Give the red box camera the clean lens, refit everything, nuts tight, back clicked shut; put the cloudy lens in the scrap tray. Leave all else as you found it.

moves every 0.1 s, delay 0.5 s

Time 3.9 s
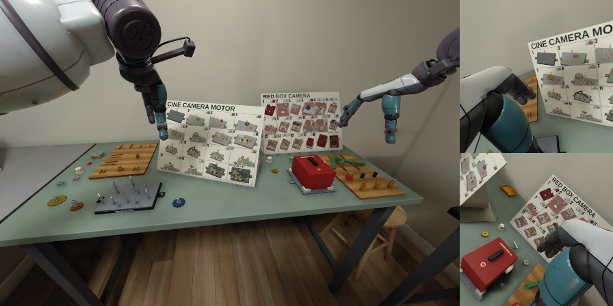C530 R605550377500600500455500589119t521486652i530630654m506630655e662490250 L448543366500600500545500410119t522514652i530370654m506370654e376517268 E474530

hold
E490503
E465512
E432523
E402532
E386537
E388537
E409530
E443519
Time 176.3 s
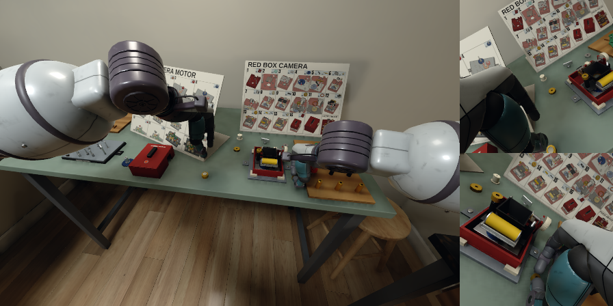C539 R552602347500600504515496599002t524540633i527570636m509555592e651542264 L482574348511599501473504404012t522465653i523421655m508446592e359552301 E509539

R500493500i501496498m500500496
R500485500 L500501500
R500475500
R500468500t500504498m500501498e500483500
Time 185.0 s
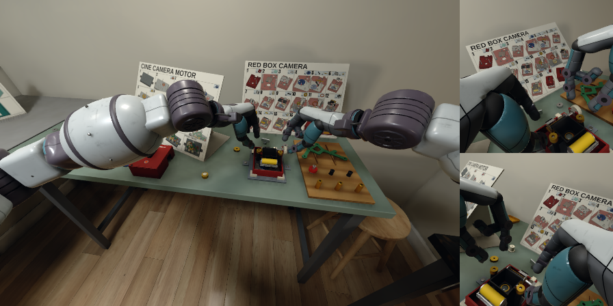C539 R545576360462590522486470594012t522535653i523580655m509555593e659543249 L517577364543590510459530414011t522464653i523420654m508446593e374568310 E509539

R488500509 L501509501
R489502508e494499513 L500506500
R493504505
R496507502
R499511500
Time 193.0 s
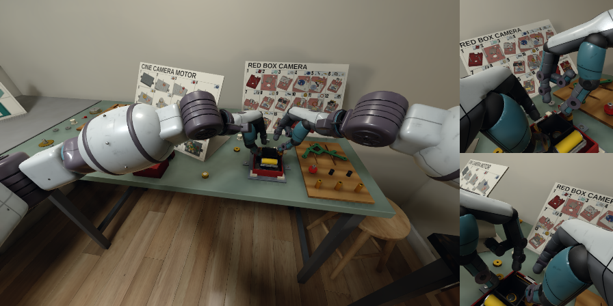C539 R539578364462590522486470594010t521537654i523580655m508555593e655545257 L523583363543590510458530414016t524469654i523419654m508446593e379572312 E509539

L495498507t504496500
L487498499t502502501
L486500486t501505501e484496490
L491501483e486498491
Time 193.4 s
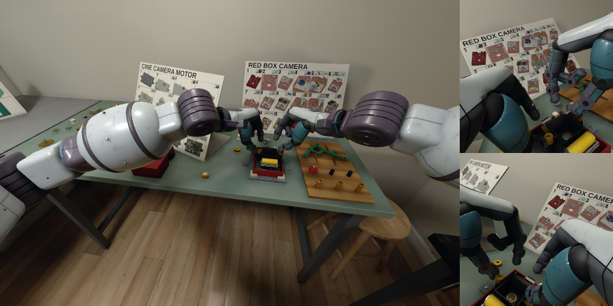C539 R540578364462590522486470594011t521536653i523580655m508555593e656545256 L522583367543590510458529414013t518466653i523419655m508446593e379571312 E509539

L496502491t500504500e493499495
L500502499
hold
hold
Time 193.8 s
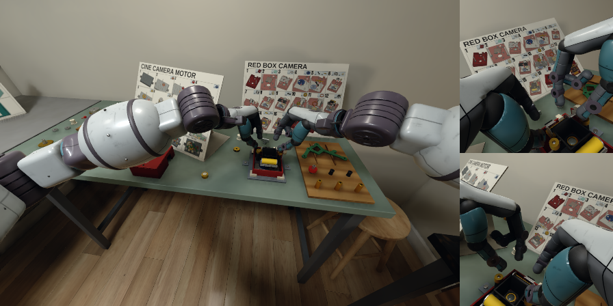C539 R539578364462590522486471594011t522536653i523580655m508555593e655545256 L520582369543590510458530414006t521459652i523419655m508446593e377571311 E509539

L512502493
L523504488
L521504496
L510503508
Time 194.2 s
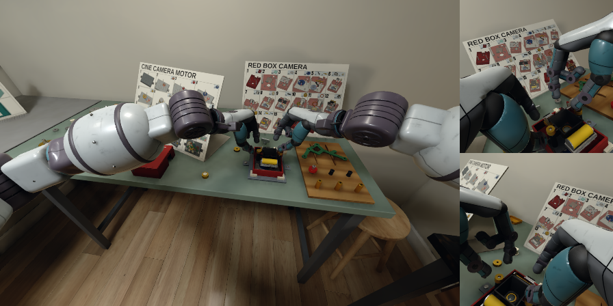C539 R539579364462590522486470594011t522536653i523580655m508555593e655545256 L517582364543590510458530414011t521464653i523419655m508446593e374570309 E509539

L499501510
L493502508
L492502509t499494499
L493502511t497493499
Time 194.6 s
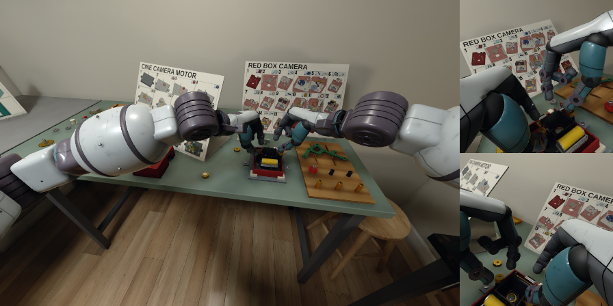C539 R539579364462590522486470594011t521536653i523580655m508555593e656545257 L522583361543590510458530414011t521465653i523419655m508446593e378572311 E509539

L497502513t496491499e497496500
L501502514t496488498
L506502513t499486498
L508501510t503488498
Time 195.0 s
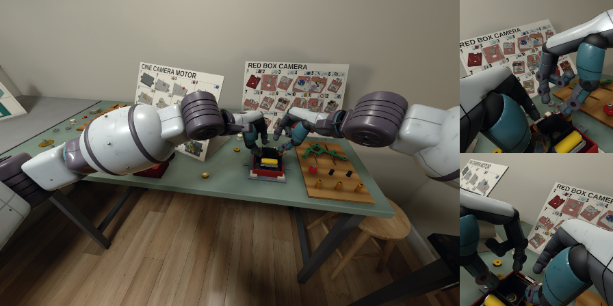C539 R539579364462590522486470594011t521536653i523580655m508555593e655545257 L523583363543590510458530414016t524469654i523419655m508446593e379573312 E509539

L500499507
L490498504t503501500
L486499493t501505501
L490501482t501506501
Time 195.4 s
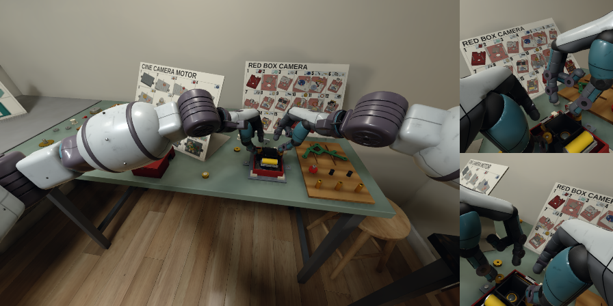C539 R540578364462590522486470594011t521536653i523580655m508555593e656545257 L522583367543590510458529414016t518469654i523419655m508446593e378571312 E509539

Rt494487502 L505503478t500505501e498502498
L519504482e512504507
L519504496
L510503509
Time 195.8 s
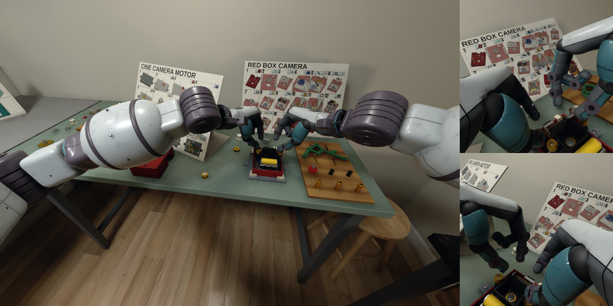C539 R539578364462590522486471594011t522536653i523580655m508555593e655545256 L521582370543590510458529414005t521458652i523419655m508446593e378571312 E509539

Rt495486501 L500502511
L494502508
L492503509t499494499
L493502511t497493499
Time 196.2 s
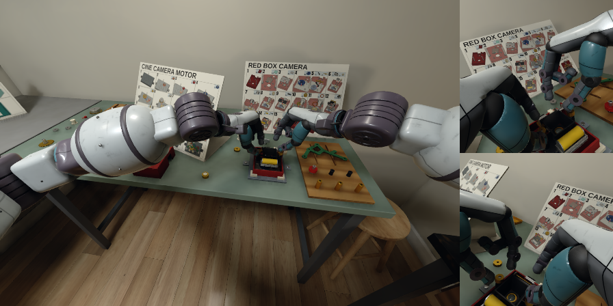C539 R539579364462590522486470594011t521536653i523580655m508555593e656545257 L522583361543590510458530414011t521464653i523419655m508446593e378572311 E509539

L496502513t496491498
L500502514t496488498
Rt495486502 L505502513t499486497
L508501510t502488498
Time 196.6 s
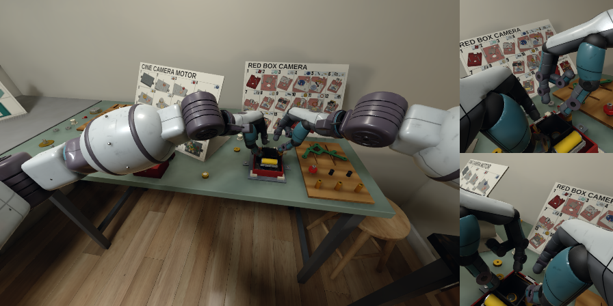C539 R539579364462590522486470594011t521537653i523580655m508555593e655545257 L524583363543590510458530414016t524469654i523419655m508446593e379572313 E509539

L501499507
Rt495487502 L490498505t502500500
L486499493t502505501e484495491
L490501481t501506501e485497491
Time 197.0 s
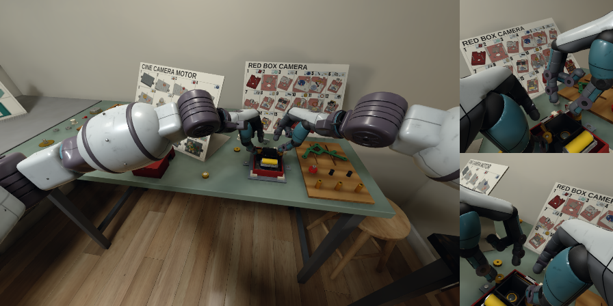C539 R540579364462590522486470594011t521536652i523580655m508555593e656545257 L521583367543590510458529414016t518469654i523419655m508446593e378572312 E509539

L505502478e500503499
L519504483t500503501e513507507
L520504496e515506509
L511503508e510500507
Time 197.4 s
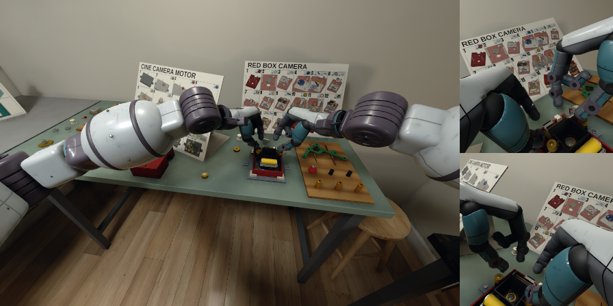C539 R539579364462590522486471595011t522536653i523580655m508555593e655545256 L521582370543590510458530414005t520458652i523419655m508446593e378571312 E509539

L499502510e501499501
L493503508t501496499e495500497
L492503509t499494499e493499496
Rt495487503 L493502512t497493498
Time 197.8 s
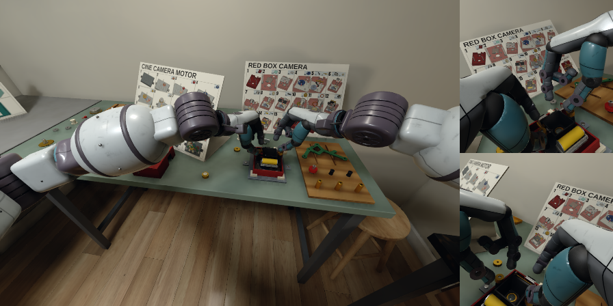C539 R539579364462590522486470594011t521536653i523580655m508555593e655545257 L522583361543590510458530414010t521463653i523419655m508446593e378572311 E509539

L497501514t496491498
L501502514t496488498
L506502513t499486498
Rt496486501 L507501510t503488498
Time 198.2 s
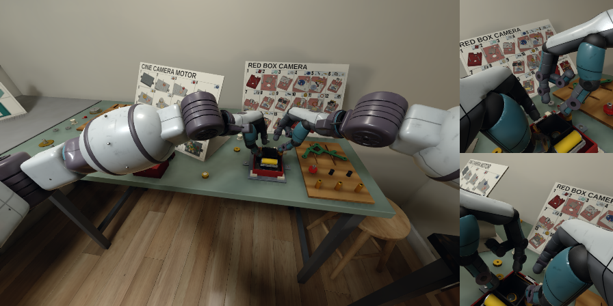C539 R539579364462590522486470594011t521537653i523580655m508555593e655545257 L523583363543590510458530414016t524469654i523419655m508446593e379572313 E509539

L500499507
Rt495486501 L490498505t503500500
L486499494t502505501
L490501481t501506501e485499490
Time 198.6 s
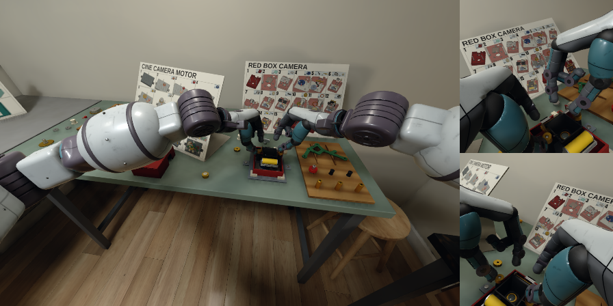C539 R540578364462590522486470594010t521537654i523580655m508555593e656545257 L522583367543590510458529414016t518469654i523419655m508446593e378571312 E509539

Rt494486501 L505503478t500505501e499502498
L519504483e513505507
Rt495485501 L520504496
L511503508
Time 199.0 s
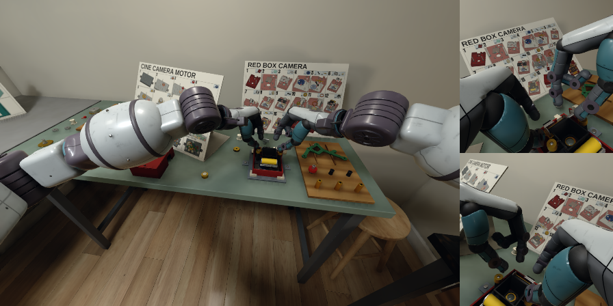C539 R539578364462590522486471595011t522537653i523580655m508555593e655545256 L521582370543590510458530414004t520457652i523419655m508446593e378571312 E509539

L499502510
L493503508
L492503509t499495499
L493502512t497494499
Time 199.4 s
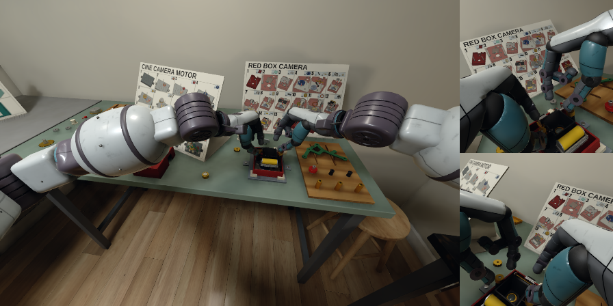C539 R539579364462590522486470594011t521536653i523580655m508555593e656545257 L522583361543590510458530414010t521463653i523419655m508446593e378572311 E509539

L497502514t496492498
L501502514t496489498
L506502512t499487498
Rt496486502 L507501510t502488498
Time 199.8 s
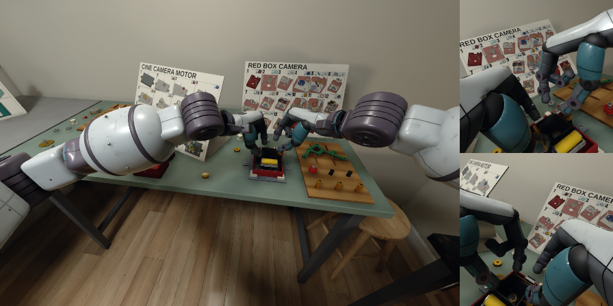C539 R539579364462590522486470594011t521536653i523580655m508555593e655545257 L523583363543590510458530414016t524469654i523419655m508446593e379572312 E509539

L500499507t504492499
L491498504t503499500
Rt495487502 L486499493t502505501e485495492
Rt494487502 L488501483t501506501e483497490
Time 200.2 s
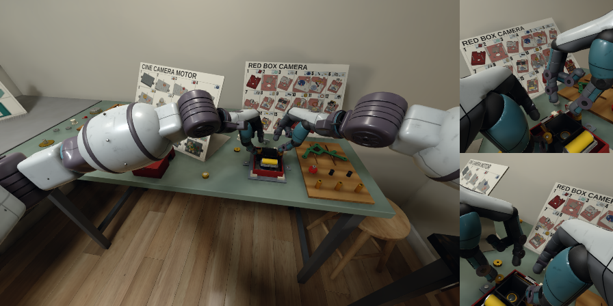C539 R540579364462590522486470594011t521536653i523580655m508555593e656545257 L522583367543590510458529414016t518469653i523419655m508446593e378572312 E509539

L494501486t500505501
L499501496
hold
hold
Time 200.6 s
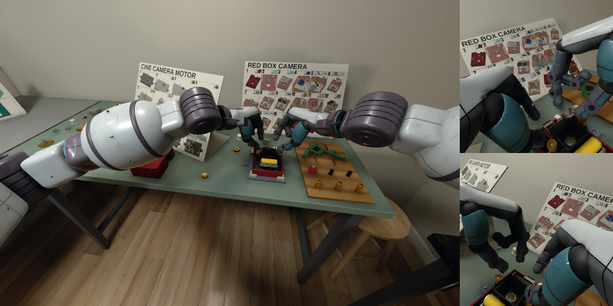C539 R539579364462590522486471594011t522536653i523580655m508555593e655545256 L521583370543590510458530414005t521458652i523419655m508446593e378571312 E509539

L511503493
L521504487
L519504496
L510503508
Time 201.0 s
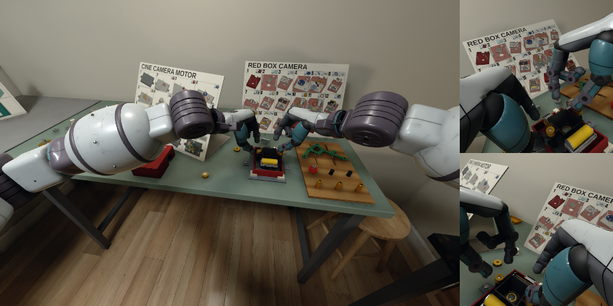C539 R539579364462590522486470594011t521536653i523580655m508555593e655545257 L518582364543590511458530414011t521464653i523419655m508446593e374571309 E509539

L500502510
L493502508
L492502509t499494499
L493502511e493496497
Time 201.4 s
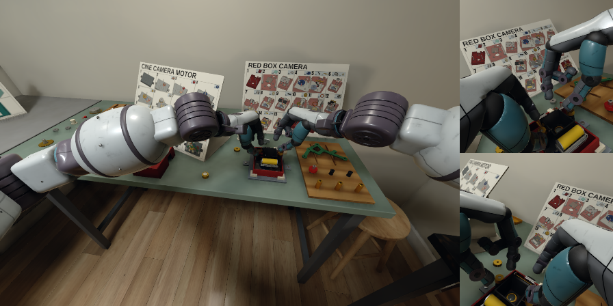C539 R539579364462590522486471594011t521536653i523580655m508555593e656545257 L522583361543590510458530414011t521464653i523419655m508446593e378572311 E509539

L496502513t496492498e497496499
L500502514t496489498e501498502
L505502513t498487497e505500504
Rt496486502 L507501511t501487497
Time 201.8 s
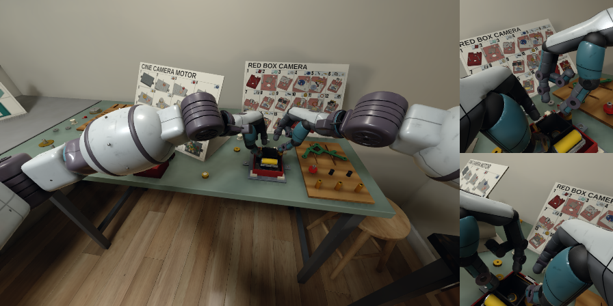C539 R539579364462590522486470594011t521537653i523580655m508555593e655545257 L523583363543590510458530414016t524469654i523419655m508446593e379573312 E509539

L501499508t503492498
L491498504t503499500
L486498493t502504502
L490501481t501506502
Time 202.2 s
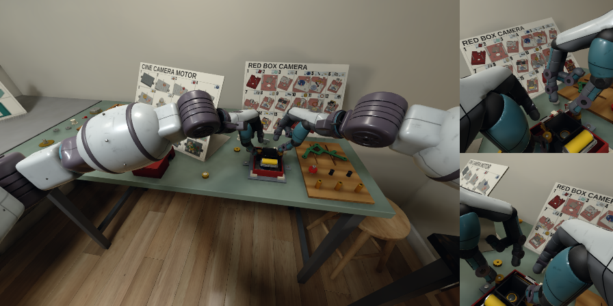C539 R539579364462590522486470594011t521537653i523580655m508555593e656545257 L521583367543590510458529414018t519471654i523419655m508446593e378571312 E509539

L505503478
Rt495486502 L519504482e512505507
L519504496e515502510
L510503509t500501500e510500507
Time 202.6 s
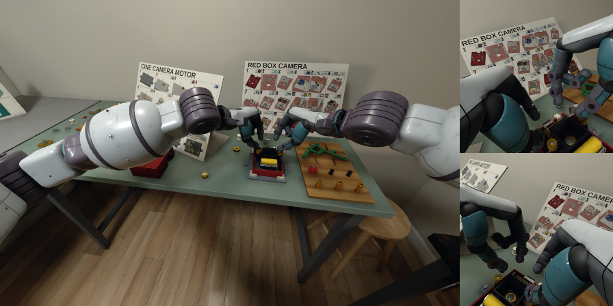C539 R539578364462590522486471594011t522536653i523580655m508555593e655545256 L521583370543590510458529414005t520458651i523419655m508446593e378571312 E509539

L500502511
L494502508
L492503509t499495499
L493502511t496494499
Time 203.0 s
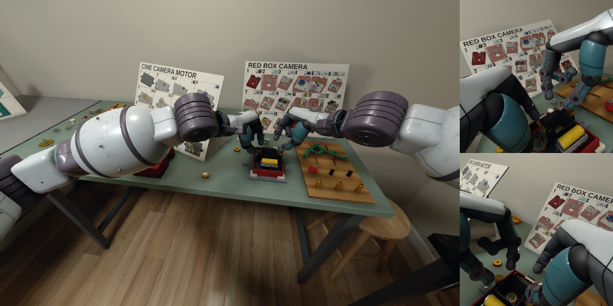C539 R539578364462590522486470594011t521536653i523580655m508555593e656545257 L522583361543590510458530414010t521463653i523419655m508446593e378572311 E509539

L496502514t495492498
L500502514t496489498
L504502513t496486497
L507501512t500484497
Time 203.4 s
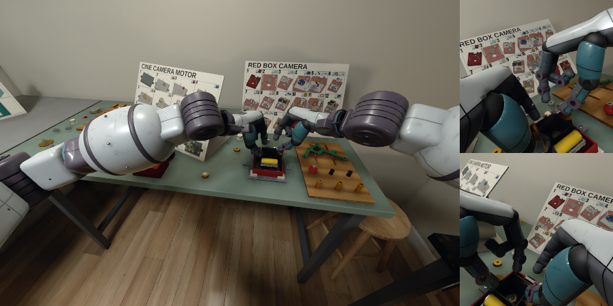C539 R539578364462590522486470594011t521537653i523580655m508555593e655545257 L523583363543590510458530414016t524469654i523419655m508446593e379572313 E509539

L501499508t503490498
L491498505t503496500
L486499493t502504501e485495491
L487501482t502507502
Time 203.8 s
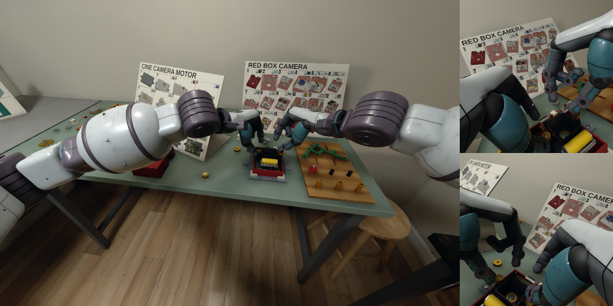C539 R540578364462590522486470594011t521537653i523580655m508555593e656545257 L521583367543590510458529414020t520473654i523419655m508446593e378571312 E509539

Rt494486502 L493501486
hold
hold
Rt494485501
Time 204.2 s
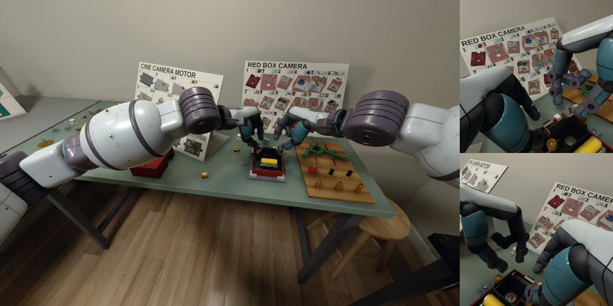C539 R539578364462590522486471594011t522536653i523580655m508555593e655545256 L521583369543590510458529414004t520457651i523419655m508446593e378571312 E509539

Rt494485501 L500501501
L500495501
L501489502
L504487503
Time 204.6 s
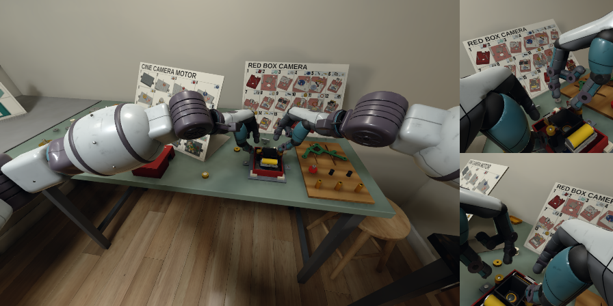C539 R539578364462590522486470594011t521537653i523580655m508555593e655545257 L517582364543590511458530414011t522464653i523419655m508446593e374571309 E509539

L507490503
L512494504
L515499505
L513503505
